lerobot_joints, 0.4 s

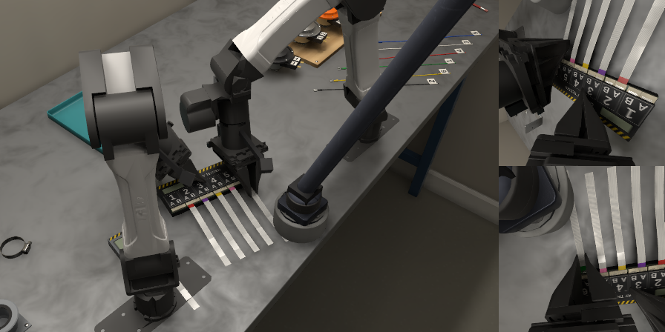R joints 67 17 112 52 78 82, 108 16 18, -21 5 -98, 25 97 0, 10. L joints 33 3 134 35 50 19, 190 73 30, -26 -60 -76, 18 74 -65, 0. Camera -344 552 795, 46 -53 -71, -73 -68 4
{"right_j1.pos": 67.2, "right_j2.pos": 16.9, "right_j3.pos": 112.5, "right_j4.pos": 52.5, "right_j5.pos": 77.9, "right_j6.pos": 81.5, "right_grip.pos": 14, "left_j1.pos": 32.5, "left_j2.pos": 3.3, "left_j3.pos": 134.0, "left_j4.pos": 34.5, "left_j5.pos": 49.9, "left_j6.pos": 19.3, "left_grip.pos": 0}

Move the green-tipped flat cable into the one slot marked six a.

{"right_j1.pos": 66.6, "right_j2.pos": 17.1, "right_j3.pos": 112.2, "right_j4.pos": 52.5, "right_j5.pos": 78.2, "right_j6.pos": 81.2, "right_grip.pos": 9, "left_j1.pos": 32.5, "left_j2.pos": 3.3, "left_j3.pos": 134.0, "left_j4.pos": 34.5, "left_j5.pos": 49.9, "left_j6.pos": 19.3, "left_grip.pos": 0}
